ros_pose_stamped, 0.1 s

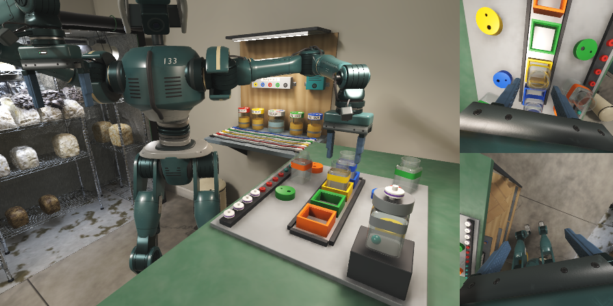R 398 -124 316, 0 0 -100, 0 -100 0, 110. L 302 566 137, 1 0 -100, -61 -79 -1, 63. Base. Camera 973 294 390, -94 -6 -34, -5 100 -3
right_pose: {position: {x: 0.3979, y: -0.1244, z: 0.3161}, orientation: {x: -1.000, y: 0.001, z: 0.000, w: 0.001}}
right_gripper: {position: 0.1100}
left_pose: {position: {x: 0.3022, y: 0.5659, z: 0.1369}, orientation: {x: -0.946, y: 0.325, z: -0.004, w: 0.002}}
left_gripper: {position: 0.0628}
base: {forward: 0.0000, left: 0.0000, turn_left: 0.000}

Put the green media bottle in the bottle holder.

right_pose: {position: {x: 0.3979, y: -0.1242, z: 0.3161}, orientation: {x: -1.000, y: 0.001, z: 0.000, w: 0.001}}
left_pose: {position: {x: 0.2959, y: 0.6020, z: 0.1585}, orientation: {x: -0.970, y: 0.244, z: -0.004, w: 0.002}}
base: {forward: -0.0001, left: 0.0001, turn_left: 0.000}
